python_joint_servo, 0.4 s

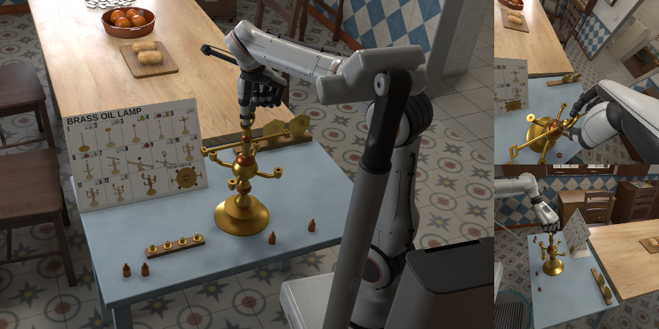R joints -30 1 95 -56 90 52, 549 177 1128, -8 10 -99, 72 -68 -13, 7, tips 20 44 176, 32 87 178, 8 57 91, -14 54 84, -30 54 77. Torso joints 462. Camera -686 578 1975, 75 -24 -62, -27 -96 5
arm.servo_j([-0.516, 0.016, 1.654, -0.970, 1.574, 0.906])
arm.gripper.move(0.007)
arm.move_thumb(0.020, 0.044, 0.176)
arm.move_index(0.032, 0.087, 0.178)
arm.move_middle(0.008, 0.057, 0.091)
arm.move_ring(-0.014, 0.054, 0.084)
arm.move_little(-0.030, 0.054, 0.077)
torso.move(0.462)

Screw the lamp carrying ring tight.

arm.servo_j([-0.534, 0.073, 1.592, -1.037, 1.701, 0.977])
arm.gripper.move(0.000)
arm.move_thumb(0.031, 0.048, 0.175)
arm.move_index(0.030, 0.086, 0.177)
arm.move_middle(0.008, 0.058, 0.091)
arm.move_little(-0.030, 0.054, 0.078)
